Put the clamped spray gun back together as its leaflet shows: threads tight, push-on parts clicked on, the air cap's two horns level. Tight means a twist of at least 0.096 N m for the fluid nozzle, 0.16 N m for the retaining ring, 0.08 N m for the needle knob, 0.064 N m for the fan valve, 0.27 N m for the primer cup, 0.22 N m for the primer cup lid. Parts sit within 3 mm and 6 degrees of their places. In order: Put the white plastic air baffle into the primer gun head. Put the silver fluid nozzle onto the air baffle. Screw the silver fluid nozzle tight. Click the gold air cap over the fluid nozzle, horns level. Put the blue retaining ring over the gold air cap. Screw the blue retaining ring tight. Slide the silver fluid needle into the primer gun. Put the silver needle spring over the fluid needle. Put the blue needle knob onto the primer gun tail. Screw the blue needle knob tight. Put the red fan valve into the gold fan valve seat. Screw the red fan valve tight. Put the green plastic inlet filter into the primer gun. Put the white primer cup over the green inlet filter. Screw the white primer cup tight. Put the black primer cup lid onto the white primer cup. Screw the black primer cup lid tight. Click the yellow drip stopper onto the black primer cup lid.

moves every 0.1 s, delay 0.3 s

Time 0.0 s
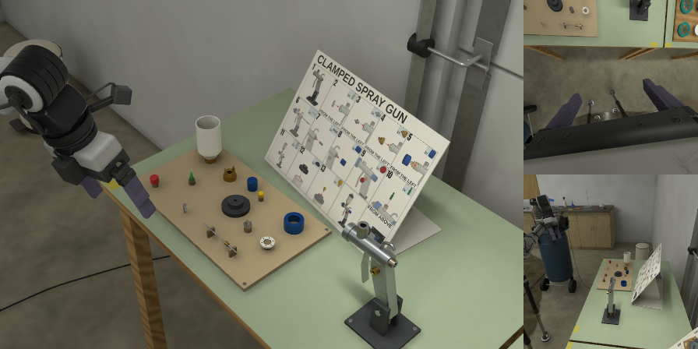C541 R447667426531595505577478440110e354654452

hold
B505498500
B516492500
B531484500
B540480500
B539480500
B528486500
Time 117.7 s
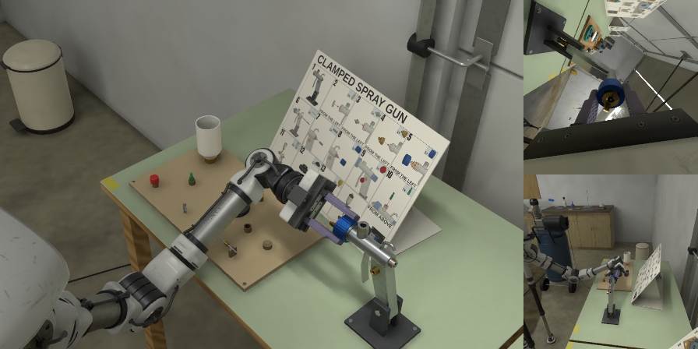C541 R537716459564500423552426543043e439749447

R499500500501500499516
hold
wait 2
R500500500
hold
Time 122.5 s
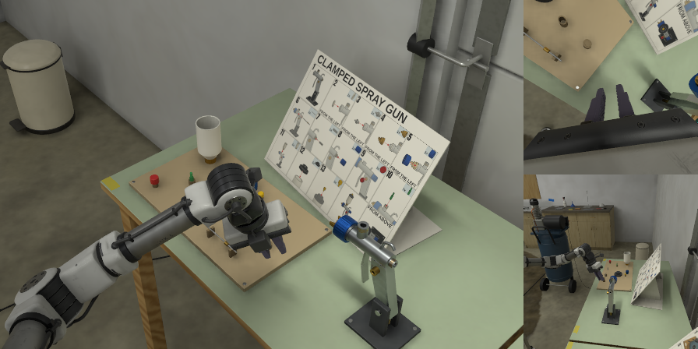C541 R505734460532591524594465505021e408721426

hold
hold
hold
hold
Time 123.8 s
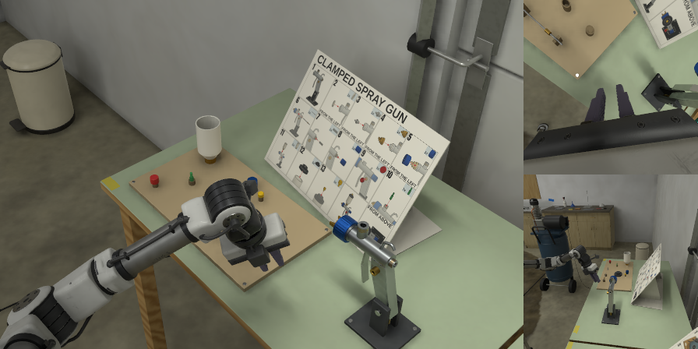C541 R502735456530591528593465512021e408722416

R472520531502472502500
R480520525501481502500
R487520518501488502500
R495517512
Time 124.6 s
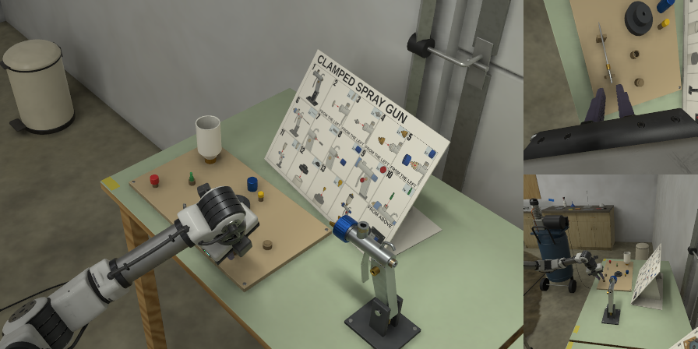C541 R485748477506590543572466561021e406727414

hold
hold
hold
hold
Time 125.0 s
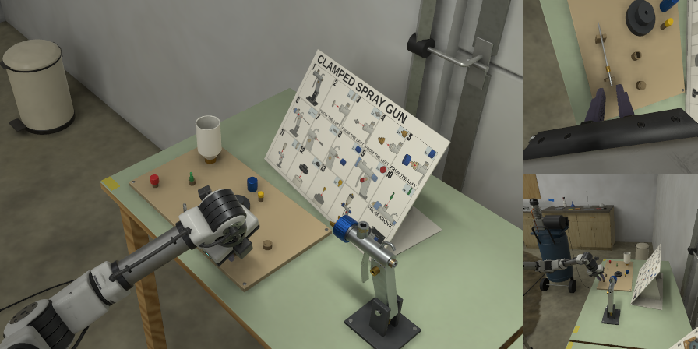C541 R485750478506590544572466561021e406727413

R502504504
R503507507
R503510507500499500500
R501510506
R500507503
R500503502
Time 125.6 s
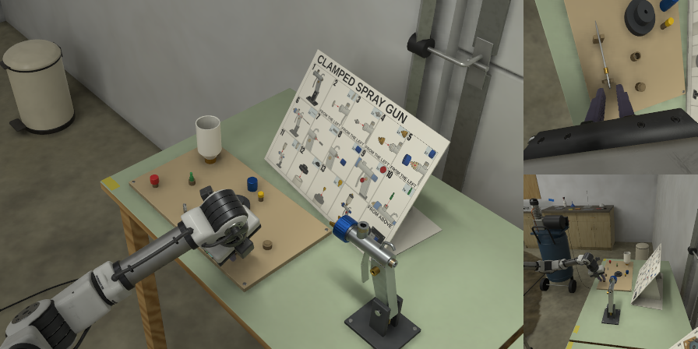C541 R486752480506590543572466561021e407727414

hold
R500500500500500500479
hold
hold
hold
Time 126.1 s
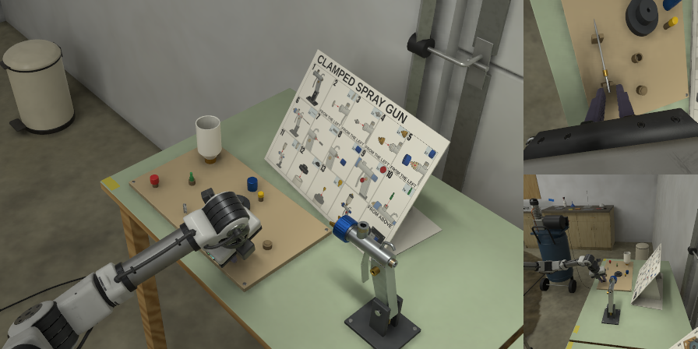C541 R486754481505590544571466562021e407728413

hold
hold
hold
hold
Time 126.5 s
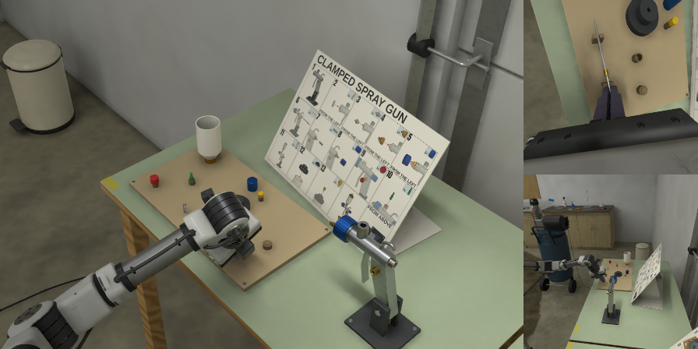C541 R486754481505590543571466562003e407728413

hold
hold
R500500501
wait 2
R501494501
R502487500
R506478497500501498500e501489505
R511472490499502496500e502488506
R523467480497504493500
R535466469496505491500
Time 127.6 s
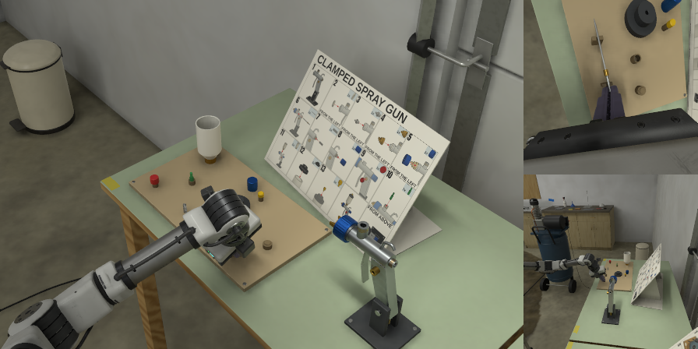C541 R486752481505590543571466562003e408727414

R544467462497505491500
R547470458497505492500
R549473456498504494500
R550475456498503495500
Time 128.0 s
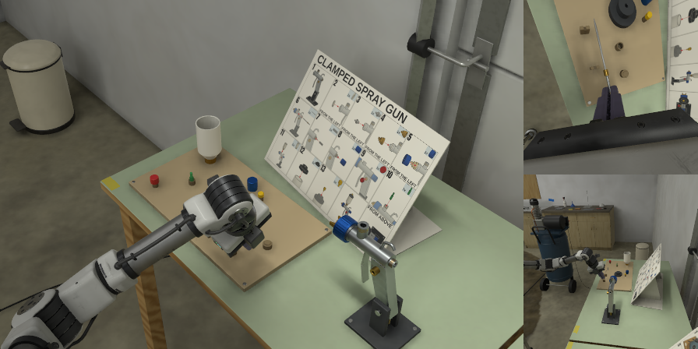C541 R494740474515590540571462560003e410723416

R550477455e537486501
R549478455e541481500
R549480455501500502500e541468502
R550481455501499504500e540453503
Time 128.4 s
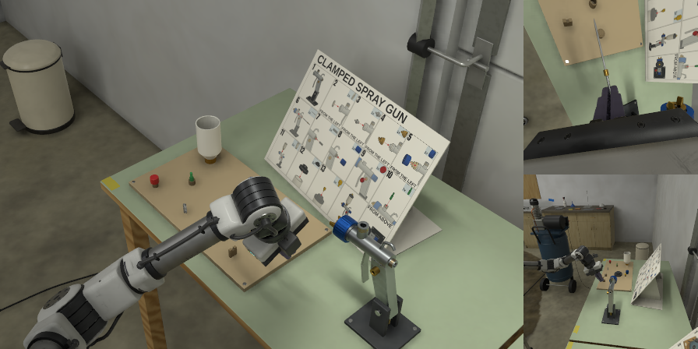C541 R513729457525590536570457557003e422721416

R548482456502497506500e541440501
R546484457503496507500e545440493
R539487463503496508500e545444487
R532490469503496508500
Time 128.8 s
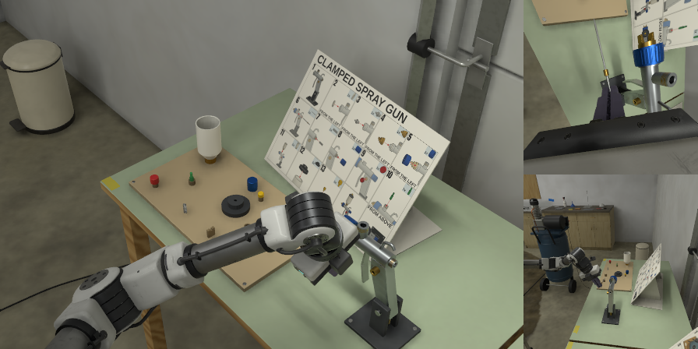C541 R533721439523590537571458557003e438708417

R520493480502497506500e528467485
R512497488501498504500e518476489
R505497496
hold
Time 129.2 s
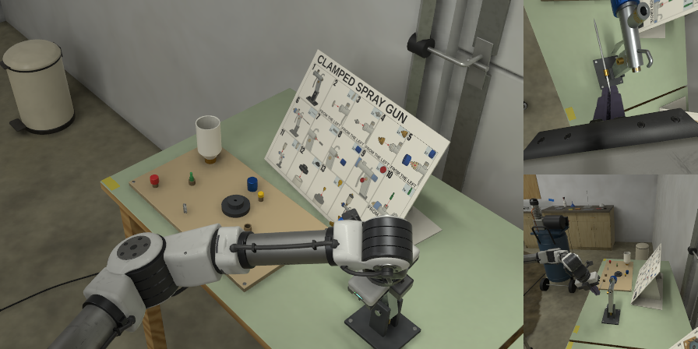C541 R548715424511590542572464559003e456687412

R501500500
hold
hold
hold
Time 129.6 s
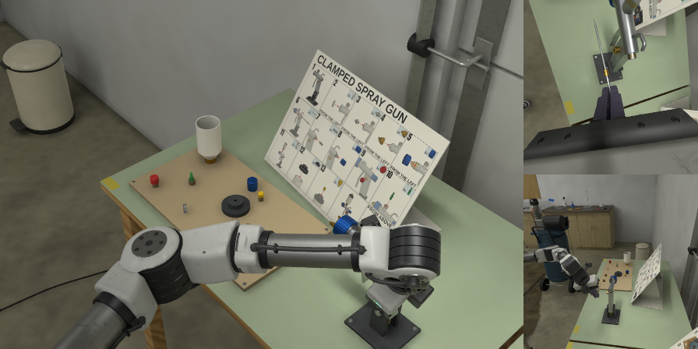C541 R552714420507590543572466560003e461681409

hold
R504500496
R509500491
R517501485
R522501482
R526501481
R528502483
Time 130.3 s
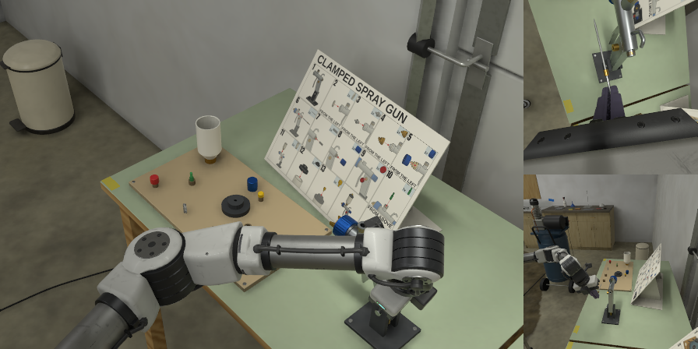C541 R553714419507590543572466560003e462681408

R531503488501500500500
R531505494
R528505504e523495477
R522506512500500500500
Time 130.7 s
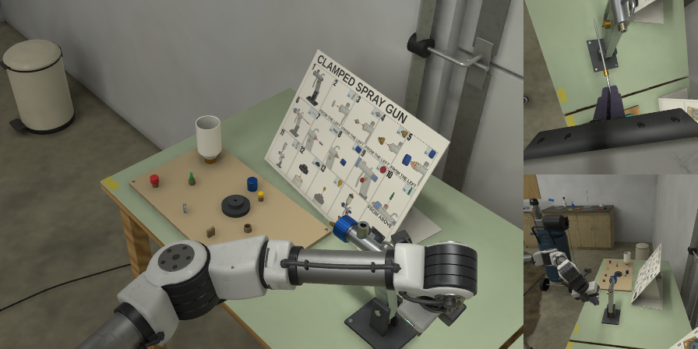C541 R563715412506590543572466560003e472681401

R512504516
R503503514
hold
R499500504
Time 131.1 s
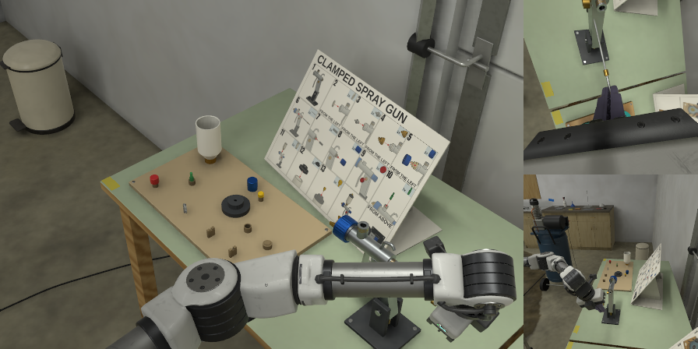C541 R574717412506590544572466561003e482679391

hold
hold
R499500501
R497499502
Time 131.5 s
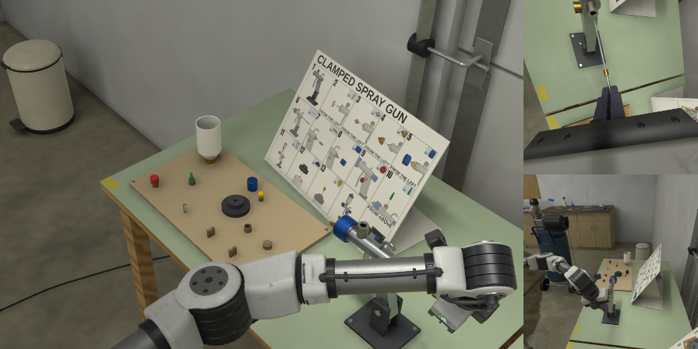C541 R575718416506590544572466560003e482680391

R496499504
R496500505
R496500505
R496500504
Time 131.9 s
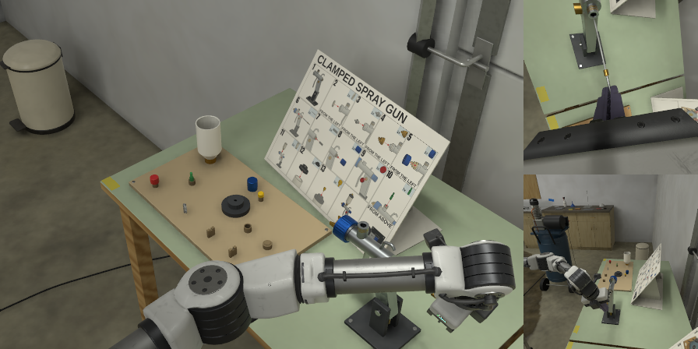C541 R574718416506590544572466560003e482680391

R496500504
R496500505500499500500
R496500505
R496500505
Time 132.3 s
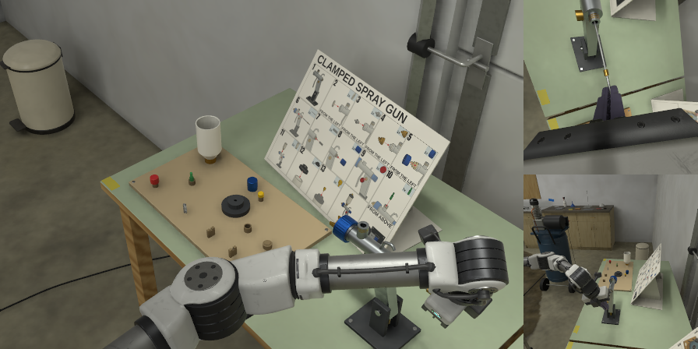C541 R573718418506590544572466560003e480680393

R496500504
R496500505
R496500505
R496500505
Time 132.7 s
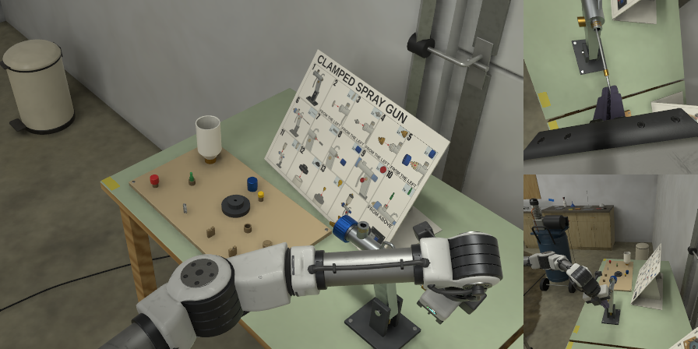C541 R571718420506590544571466561003e479680395

R496500504
R496500504
R496500505
R496500505
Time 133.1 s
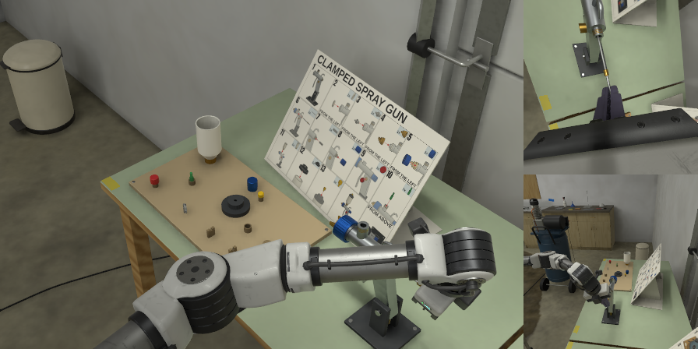C541 R570718422506590544571466561003e477680396

R496500505
R496500505
R496500505
R496501505
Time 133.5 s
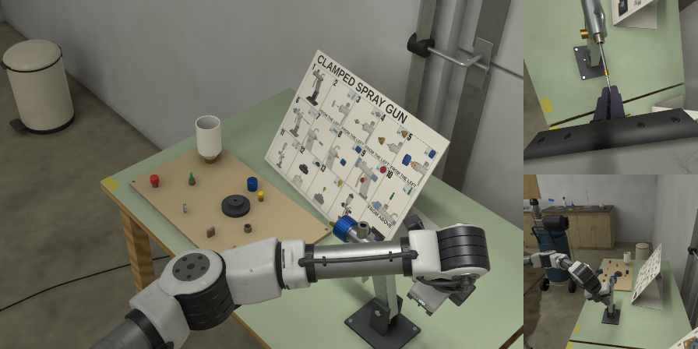C541 R568718424506590544572466561003e476681398

R496500504
R496500504
R496500505
R496500505
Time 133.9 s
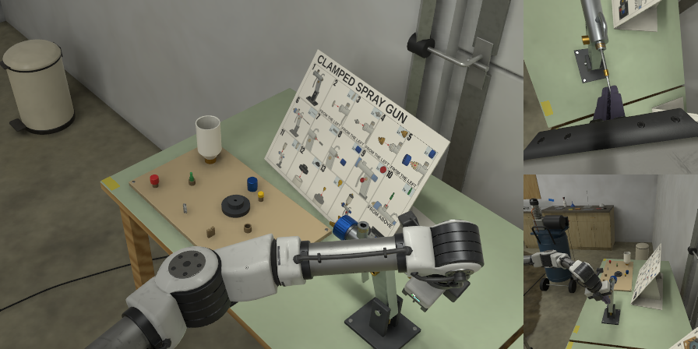C541 R566718426506590544572466561003e474681399

R496500505
R496500504
R496500504
R497500503
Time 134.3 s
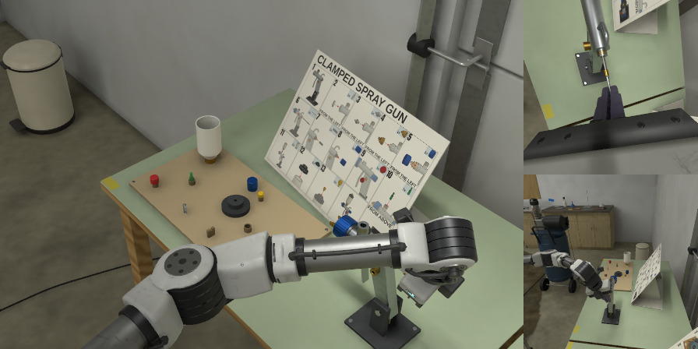C541 R565718428506590544572466561003e473681401

R497500503
R498500502
R498500503
R498500502
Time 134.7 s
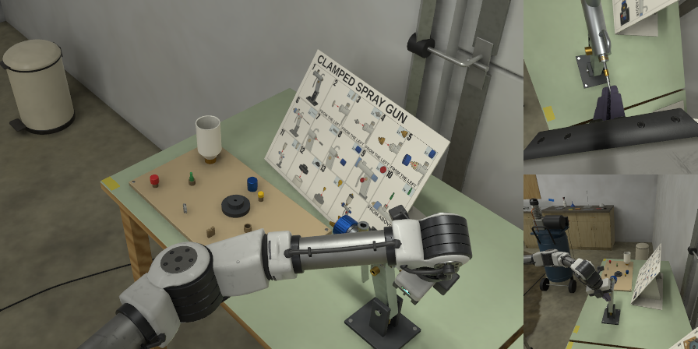C541 R563718429506590544572466561003e471681402

R498500502
hold
hold
hold
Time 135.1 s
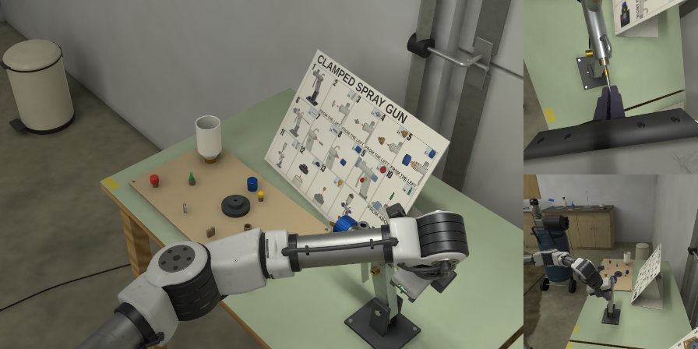C541 R563718430506590544572466561003e470681402

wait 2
R500500501
R499500503e497496501
R497499504
R496499505
R496500504
R497501504
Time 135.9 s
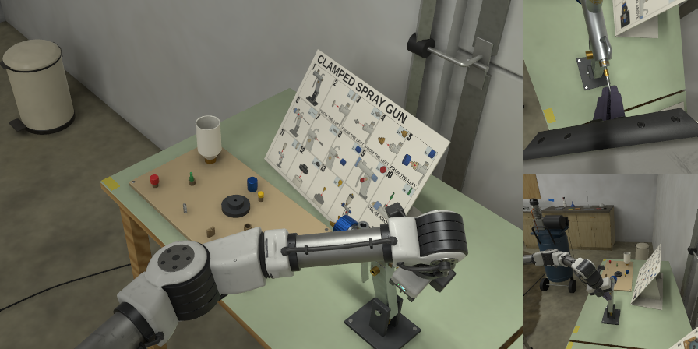C541 R562718431506590544572466561003e470681403

R497500504
R497500504
R496500504
R496500504
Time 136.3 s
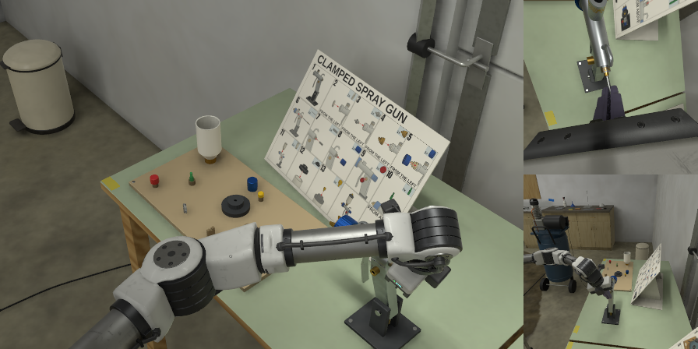C541 R561718433506590544571466561003e468680404

R496500505
R496500505
R496500504
R497500503
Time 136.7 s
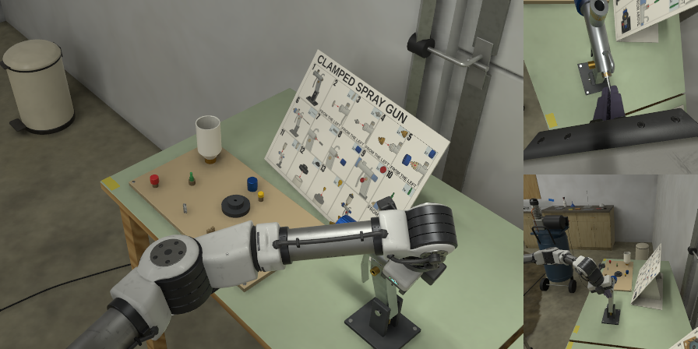C541 R559718434506590544571466561003e467681405

R497500503
R498500503
R498500502
hold
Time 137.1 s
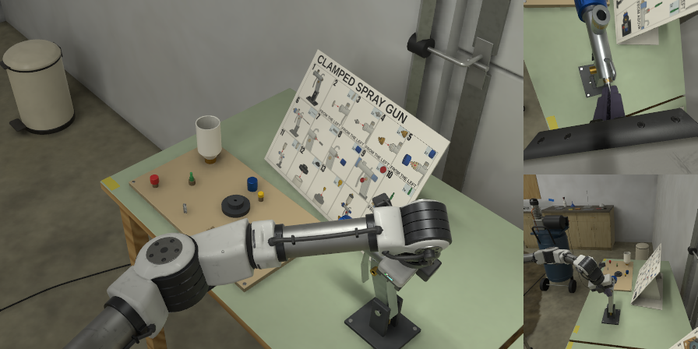C541 R558718436506590544572466561003e466681406

hold
R499500501500500500516
hold
hold
hold
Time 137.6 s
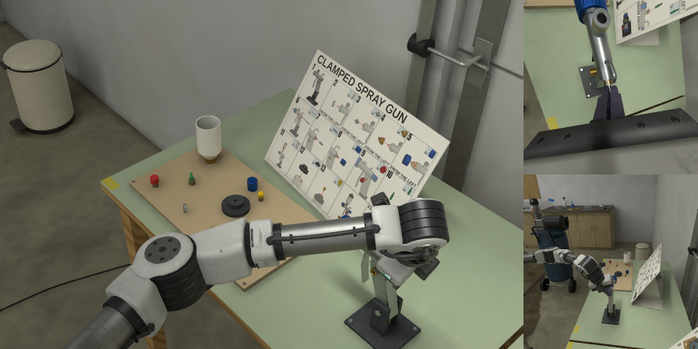C541 R558718436506590543572466561003e465681406

hold
hold
R500500500
hold
hold
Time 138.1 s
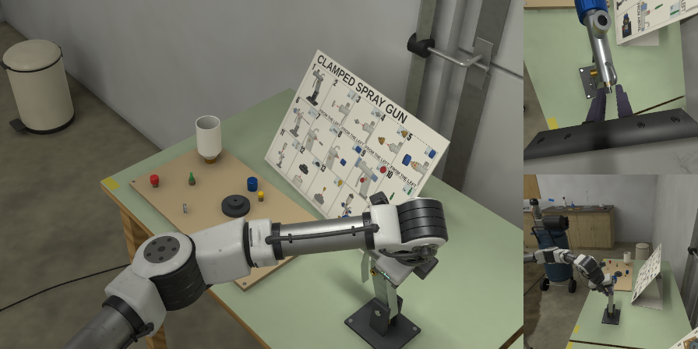C541 R557718437506590543572466561019e465681407

hold
R500495498
R498489495
R493480492500501499500
R484475493499504499503
R469474499498508498500
R455477507498511498504e446496527
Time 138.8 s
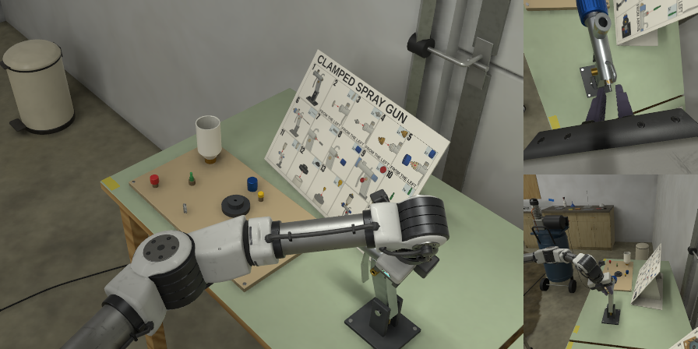C541 R557715436506590543572466561019e465680407

R444485516499514499500e436498528
R440491523500516500500
R439499528500516501500
R439503532501516502500
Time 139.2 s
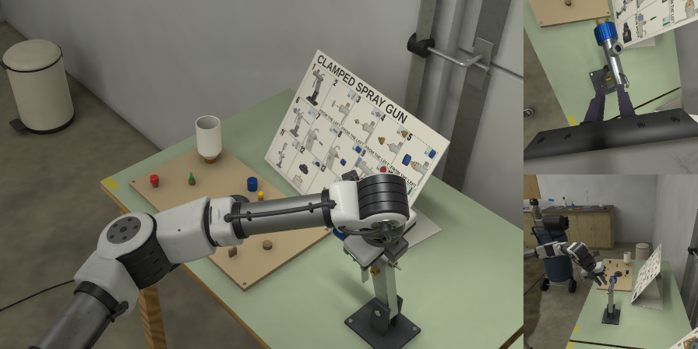C541 R543705436514590541577465553023e452678414

R441508534502516503500e438512508
R443511536503515504503e441510503
R444514538503514505500e445511499
R445517540504514506504e450511496
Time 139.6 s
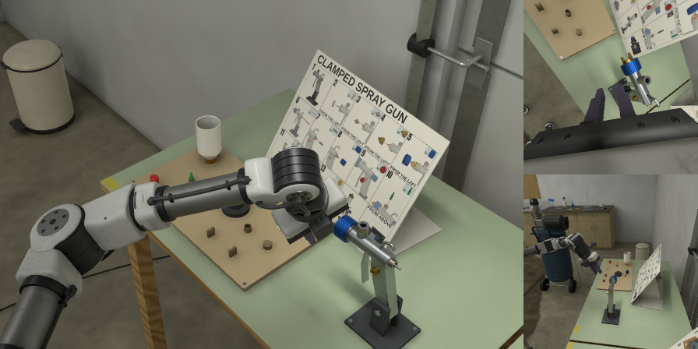C541 R519705447521590538588465534023e425681422

R448518542504514506500
R449521542504513507500
R450522543505512507500
R452525544505511508500e471510492
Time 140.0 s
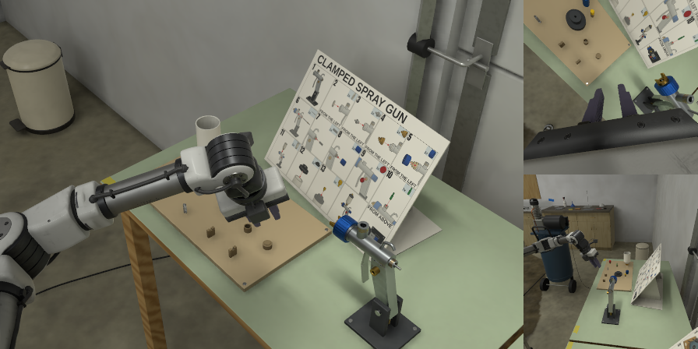C541 R498711463523590538595470513027e403685422

R454527545505510508500e477508493
R455528546505510509500e482506494
R457531546505509509500e487510495
R459531546505508509500e493509497
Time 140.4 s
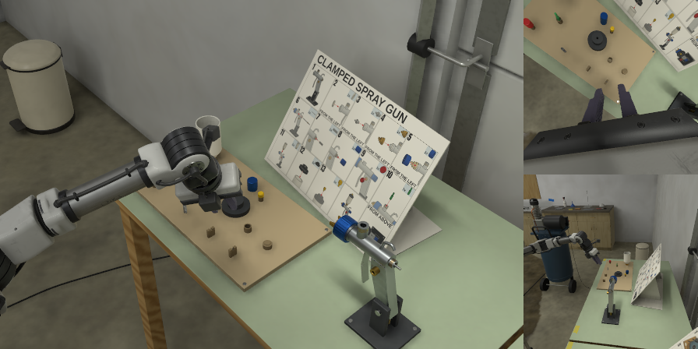C541 R478720480521589540598479496027e389691419

R464533545505507508500e500509500
R469534543504506508500
R479533536503504506500
R489530526502502504500
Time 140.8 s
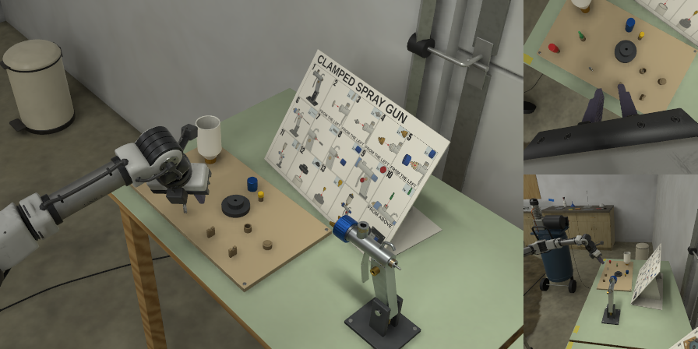C541 R462732499515589543598492483027e384694418

R497523516
R501515509
R502507504
R502503502
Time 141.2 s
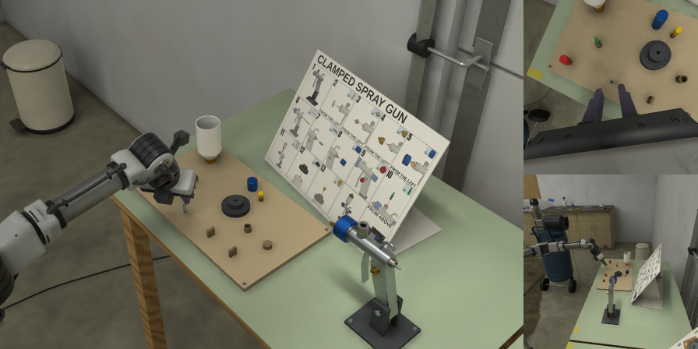C541 R454745512511589545597500477027e387698418

hold
hold
hold
hold
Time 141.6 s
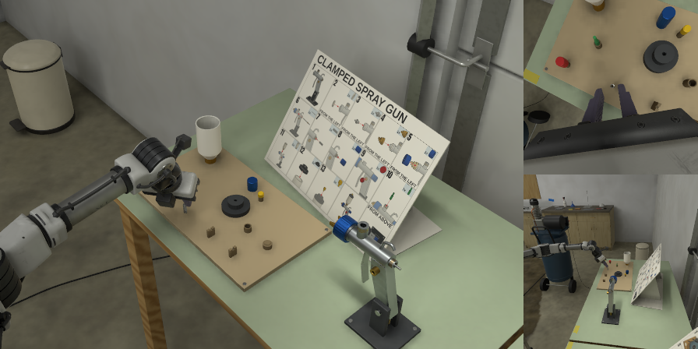C541 R455748514511588545597500478027e389700419

hold
R502505503501500500500
R504510506
R504515508
R502514507
R501509504
hold
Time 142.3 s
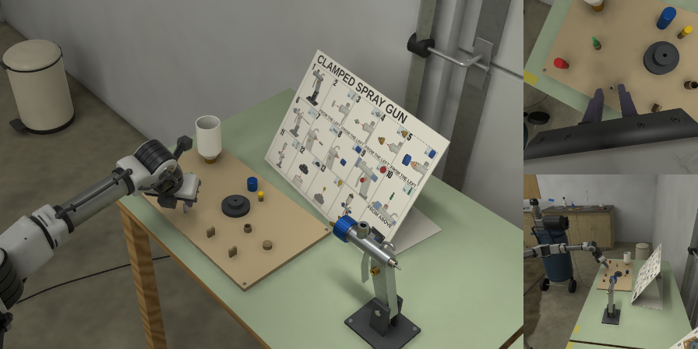C541 R455750515511588546597500478027e390701419

R500500501
R500500500500500500473
hold
hold
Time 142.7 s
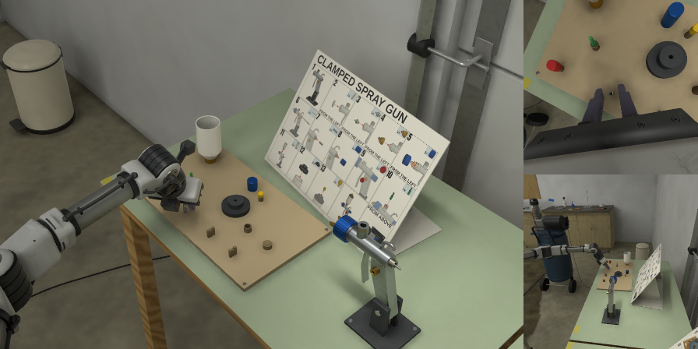C541 R456753517511588546597500477027e393702419

hold
hold
hold
hold
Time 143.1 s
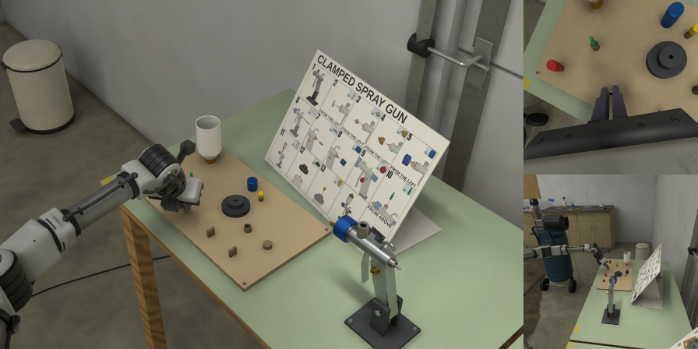C541 R456753517511588546597500477007e393702419

hold
R500495500
R501489498
R503483489498501500500
R508481477497502501500e490489499
R515480463497505502500e484487497
R522480452497507504500
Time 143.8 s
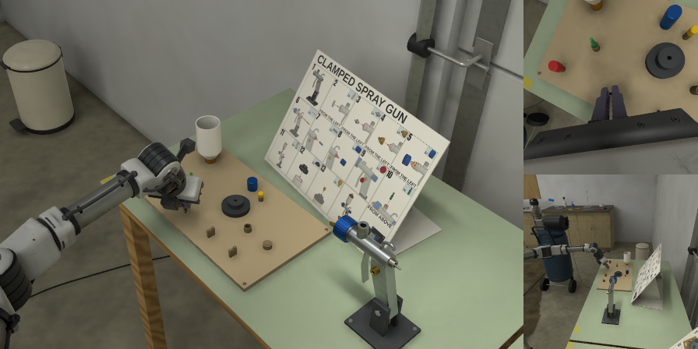C541 R456752516511588546597500478007e393702419

R528480445498509506500
R533480442500510507500
R537482442502512509500
R540484444504513511500e513481505
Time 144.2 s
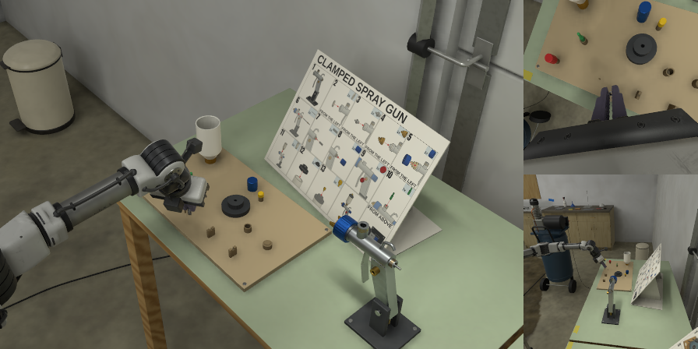C541 R461744503511590543596502472007e387697418

R543485447506513513500e523476508
R545485449508513514500
R547486450509513515500
R549486452510513516500
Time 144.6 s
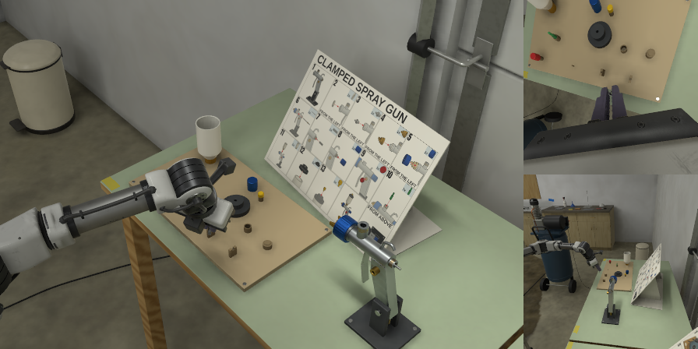C541 R475736481507589544590514458007e388692419

R550487455512512518500
R552487457514512519500
R554488459515511520500e575475493
R555488460516510520500e584466482
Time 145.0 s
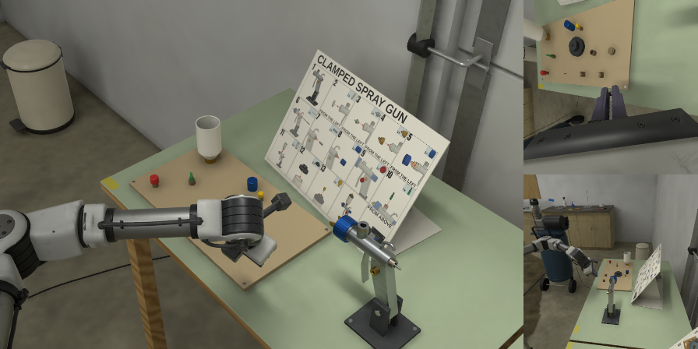C541 R492731461498584555576537446007e403683422

R557487462518509521500e586469473
R558487465519509522500e587472462
R559488467520508522500e585487455
R559487470521506522500e580499449
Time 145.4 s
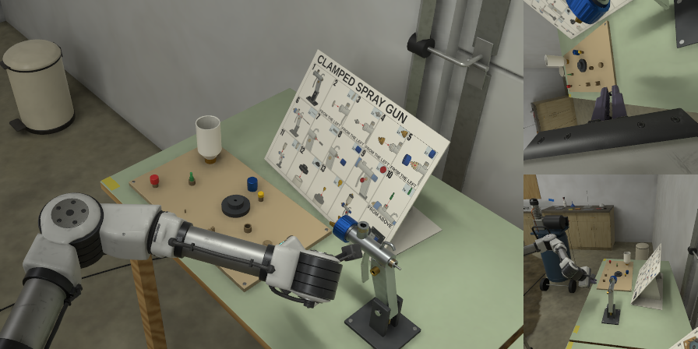C541 R513726444487568572553566447007e433672419

R558489472521505521500e572513447
R556490476521505520500e562519446
R549493482519505517500
R540494488516504513500
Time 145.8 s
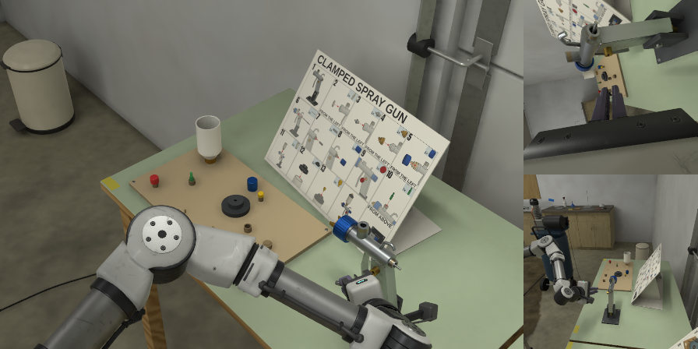C541 R536721431479540589524590465007e467666402

R527497497511503509500
R516499503507502506500
R506501509
R501502511
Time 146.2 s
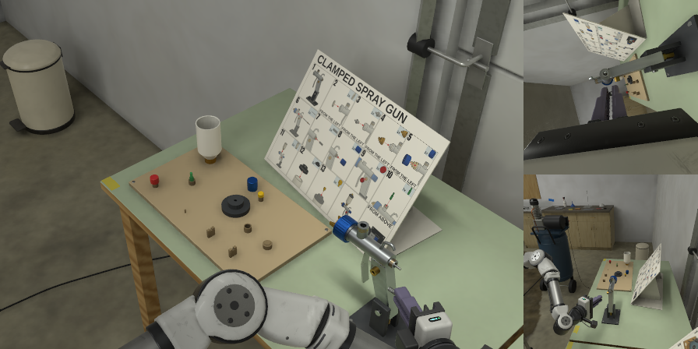C541 R556717423478510597500599490007e488674382

R499501509
R499500506
hold
hold
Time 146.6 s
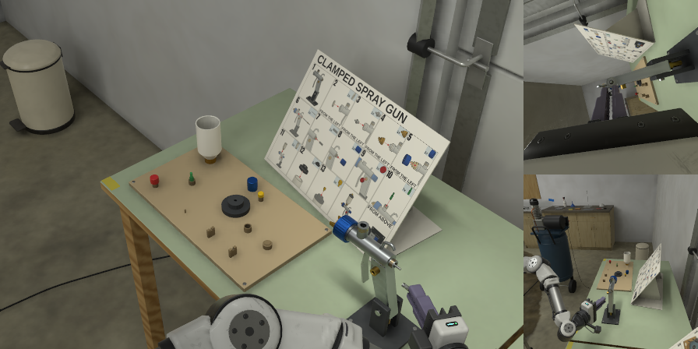C541 R560717425479503598495600496007e491678379

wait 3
R500500501
R501500502
R502500504
R503501504500501500500
